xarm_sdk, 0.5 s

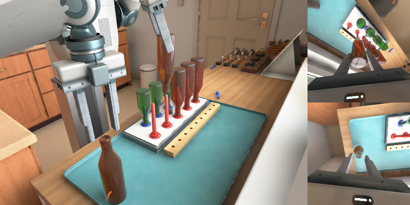R 571 -374 229, 0 0 -100, 25 97 0, 50. L 520 -40 341, 20 23 -95, -77 64 0, 58. Base. Camera 909 -606 498, -55 69 -47, 80 60 -5
right.set_servo_cartesian([571.2, -373.5, 229.0, 179.9, 0.1, 165.3])
right.set_gripper_position(332)
left.set_servo_cartesian([519.9, -40.1, 341.3, -179.9, 17.8, -129.8])
left.set_gripper_position(382)
base.move(0.0, 0.0, 0.0)

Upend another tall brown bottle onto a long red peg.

right.set_servo_cartesian([570.1, -372.7, 201.6, 179.9, 0.1, 165.4])
left.set_servo_cartesian([519.5, -40.7, 266.8, -179.6, 18.4, -129.6])
left.set_gripper_position(315)
